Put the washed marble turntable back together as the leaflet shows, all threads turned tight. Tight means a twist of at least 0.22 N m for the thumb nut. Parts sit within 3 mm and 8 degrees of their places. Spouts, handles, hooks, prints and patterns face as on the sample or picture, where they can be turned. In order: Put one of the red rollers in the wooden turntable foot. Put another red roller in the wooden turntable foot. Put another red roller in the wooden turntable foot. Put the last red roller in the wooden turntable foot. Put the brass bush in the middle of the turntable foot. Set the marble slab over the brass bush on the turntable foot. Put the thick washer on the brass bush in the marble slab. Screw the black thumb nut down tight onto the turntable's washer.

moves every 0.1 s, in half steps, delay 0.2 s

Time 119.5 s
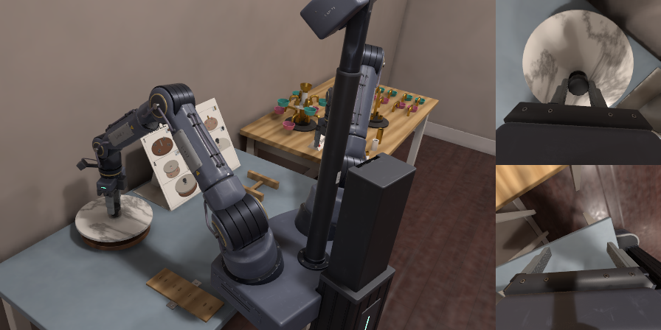C530 R593706641500600500559500419110e596595583 L409718547500600500525500597038e461610515

L499500498500610500500
L499500498500608500500
L499500498501608502500e481502479
L500500500501610502500
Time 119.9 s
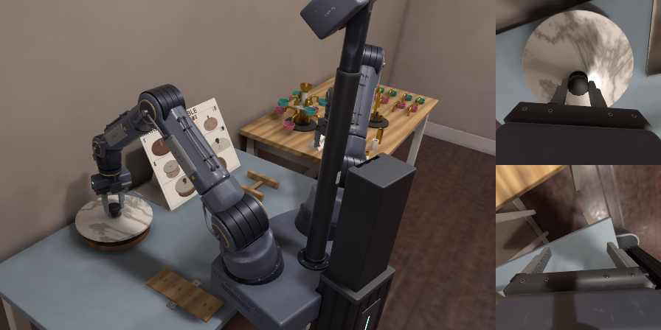C530 R593706641500600500559500419110e596595583 L409718547500600500587500549038e456610508

L502500499500610500500
L502500499500612500500
L502500499502612499500
L502500499502610499500
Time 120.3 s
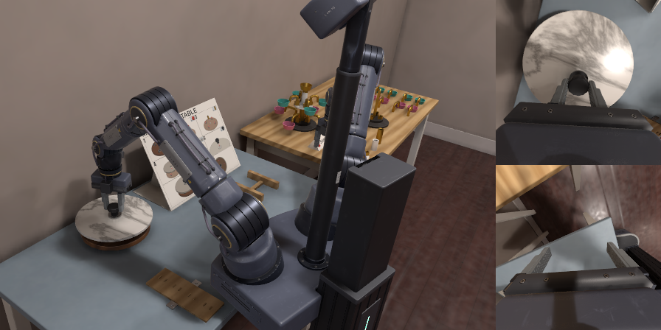C530 R593706641500600500559500419110e596595583 L409718547500600500596500472038e452611503

L502500499502608499500
L502500499500612500500
L502500499500610500500
L502500499500606500500
